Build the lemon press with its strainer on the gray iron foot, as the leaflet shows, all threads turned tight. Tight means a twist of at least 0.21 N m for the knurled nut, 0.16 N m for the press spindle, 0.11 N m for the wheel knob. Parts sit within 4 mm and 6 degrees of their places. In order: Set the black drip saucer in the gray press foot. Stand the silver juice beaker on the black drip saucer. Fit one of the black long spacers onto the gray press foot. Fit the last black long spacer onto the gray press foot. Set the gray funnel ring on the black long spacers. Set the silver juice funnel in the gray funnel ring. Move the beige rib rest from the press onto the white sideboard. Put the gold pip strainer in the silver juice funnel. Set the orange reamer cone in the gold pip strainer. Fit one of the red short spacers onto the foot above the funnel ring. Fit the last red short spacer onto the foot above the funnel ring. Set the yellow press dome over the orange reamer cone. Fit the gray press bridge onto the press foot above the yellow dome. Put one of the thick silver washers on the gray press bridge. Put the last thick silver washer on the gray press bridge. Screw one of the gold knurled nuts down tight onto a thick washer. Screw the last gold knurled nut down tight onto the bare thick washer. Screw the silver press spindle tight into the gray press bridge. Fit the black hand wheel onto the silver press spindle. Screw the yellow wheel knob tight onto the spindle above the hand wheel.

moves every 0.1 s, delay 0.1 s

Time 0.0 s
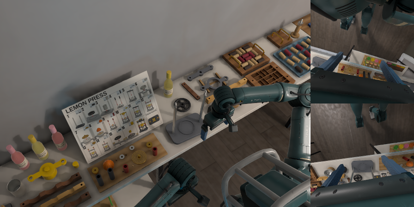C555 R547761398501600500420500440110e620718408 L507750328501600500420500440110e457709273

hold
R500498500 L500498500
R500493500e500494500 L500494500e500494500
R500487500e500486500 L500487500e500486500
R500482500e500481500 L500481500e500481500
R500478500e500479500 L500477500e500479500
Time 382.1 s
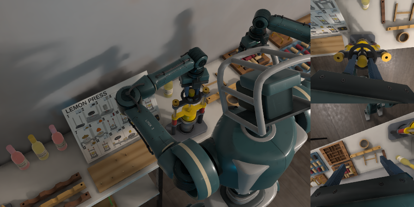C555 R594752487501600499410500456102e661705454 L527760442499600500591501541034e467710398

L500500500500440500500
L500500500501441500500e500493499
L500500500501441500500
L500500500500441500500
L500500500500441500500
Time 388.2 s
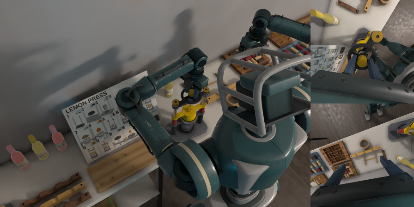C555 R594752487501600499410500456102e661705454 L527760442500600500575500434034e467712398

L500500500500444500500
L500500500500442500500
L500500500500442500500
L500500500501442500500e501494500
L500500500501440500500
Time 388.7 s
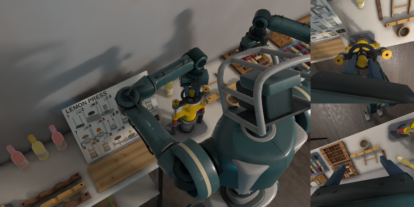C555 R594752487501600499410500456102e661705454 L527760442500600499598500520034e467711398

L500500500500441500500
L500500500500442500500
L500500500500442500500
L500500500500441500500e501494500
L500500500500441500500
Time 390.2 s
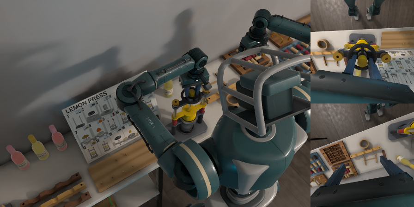C555 R594752487501600499410500456102e661705454 L527760442499600500413499451034e467703397

L500500500500442500500
L500500500500441500500e502490499
L501500500501441500500
L500500500501442500480
L500500500500461500500
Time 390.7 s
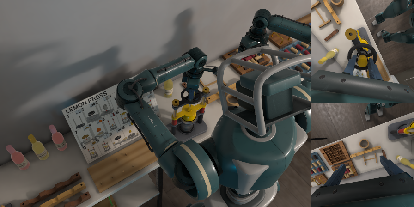C555 R594752487501600499410500456102e661705454 L527760442500600500503500400034e468699397

L500500500500484500500
L500500500
L500500500500502500500
L500500500500518500500
L500500500500539500500
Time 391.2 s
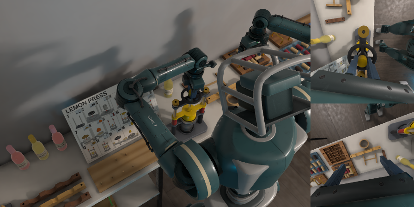C555 R594752487501600499410500456102e661705454 L527760442500600500523500403025e468699397

L500500500500551500500e500504501
L500500500500553500500
L500500500500554500500
L500500500499553500500
L500500500499553500500e500504501
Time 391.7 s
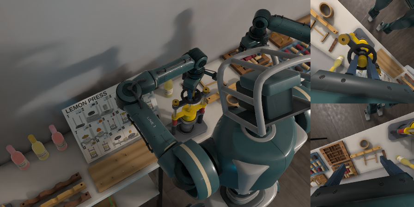C555 R594752487501600499410500456102e661705454 L527760442500600500442500418025e467702397

L500500500500554500500
L500500500500554501500
L500500500500554501500
L500500500499553500500e502503502
L500500501499553501500
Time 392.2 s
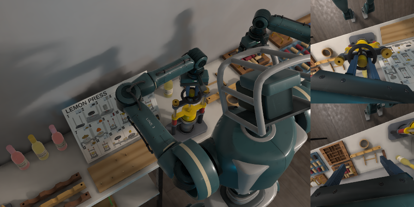C555 R594752487501600499410500456102e661705454 L527760442500600500401500515025e467705397

L500500501500554501500
L500500501500554500500
L500500500500554500500e501502501
L500500500500553500500
L500500500500542500500
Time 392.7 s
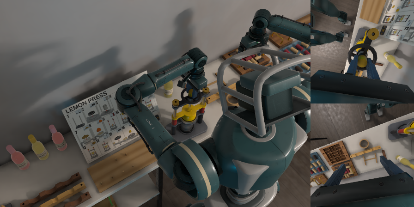C555 R594752487501600499410500456102e661705454 L527760442500600500451500587025e467707398

L500500500500529500500
L500500500500523500500
L500500500500521500500
L500500500500521500500
L500500500500521500500
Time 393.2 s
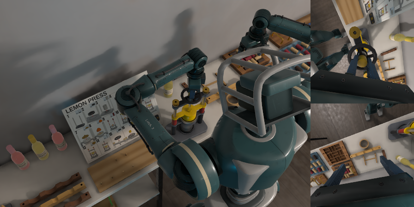C555 R594752487501600499410500456102e661705454 L527760442500600500507500600025e467709398

L500500500500521500500e500499500
L500500500500520500500
L500500500500513500500
L500500500500506500500
hold
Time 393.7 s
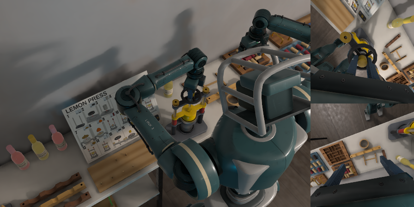C555 R594752487501600499410500456102e661705454 L527760442500600500541500591025e467709398

hold
L500500500500500500513
hold
hold
L500499500
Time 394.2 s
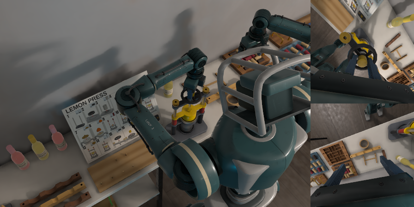C555 R594752487501600499410500456102e661705454 L527760442500600500541500591038e467710398

hold
hold
hold
L500491500
L500482500
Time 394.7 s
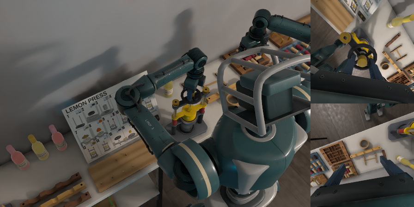C555 R594752487501600499410500456102e661705454 L527759442500600500541500591038e467709398

L500477500500495500500
L500476500500489500500
L500482500500478500500e503485499
L500490500500468500500
L499494500500463500500
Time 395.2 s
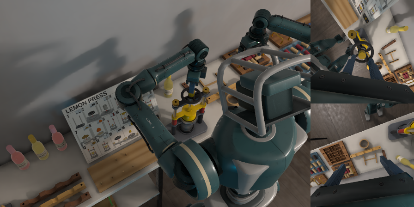C555 R594752487501600499410500456102e661705454 L527748442500600500511500599038e468702397

L495495498500462500500
L484497492500465500500
L473500485500470500500
L463502480500472500500e469499472
L458502478500472500500e467498466
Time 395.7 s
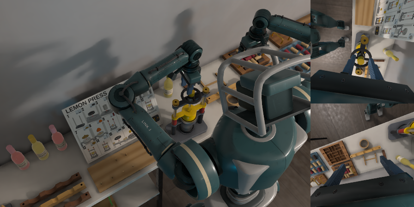C555 R594752487501600499410500456102e661705454 L519747438500600500455500589038e462701393

L456502477499472500500e468500463
L455503476499472500500e470504461
L455503476500472500500e472505458
L456503476500473500500e476504457
L457503477500473500500e480504457
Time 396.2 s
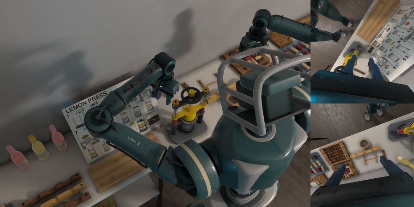C555 R594752487501600499410500456102e661705454 L494749425500600500416500554038e445702371

L456503477499473500500e483506457
L456503477499473500500e486505456
L456503477500473500500
L455503477500472501500
L456503477499472501500
